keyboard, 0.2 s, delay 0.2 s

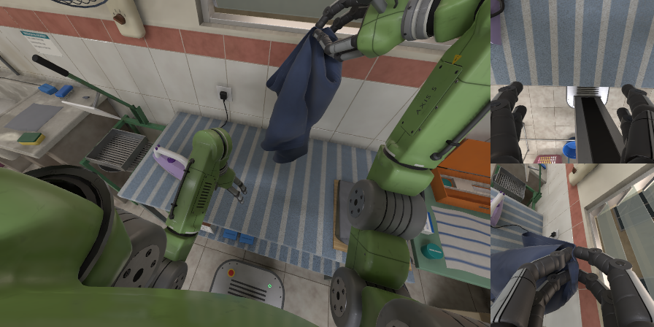R 165 168 433, -50 44 74, 25 -75 61, 0, tips 17 -4 146, 18 10 145, -18 9 148, -18 -7 147. L -79 594 280, 0 100 0, 96 0 -27, 126, tips 18 74 147, 18 -74 147, -18 -74 147, -18 74 147. Base. Camera 1635, 0 83 55, 100 0 0

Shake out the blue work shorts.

-
